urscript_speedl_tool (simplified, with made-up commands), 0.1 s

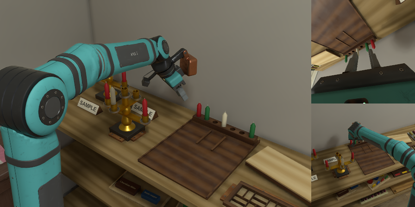R 88 602 1076, 45 87 20, -41 0 91, 31. Camera 782, -1 51 86, 100 2 0

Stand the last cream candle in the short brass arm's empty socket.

speedl(in_tool([-0.132, -0.105, 0.172, -0.36, 0.03, -0.46]), a=5)
rq_move(182)
